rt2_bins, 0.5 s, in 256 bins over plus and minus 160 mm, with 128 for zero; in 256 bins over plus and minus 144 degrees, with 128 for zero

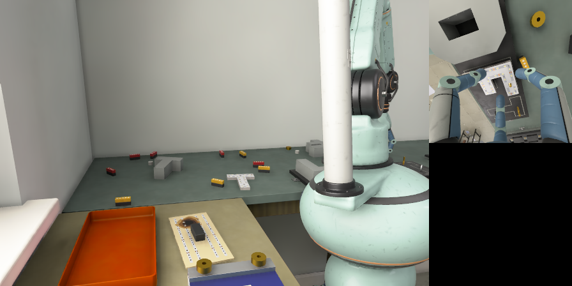R 29 -364 71, -1 0 -100, 17 -98 0, 61, tips 0 -37 147, 33 19 147, -34 20 147. Base. Camera -327 775 381, 70 -67 -25, -70 -72 0

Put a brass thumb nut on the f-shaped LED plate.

0 164 132 130 128 128 158 193 128 135 127 124 126 127 133 125 127 128 128 128
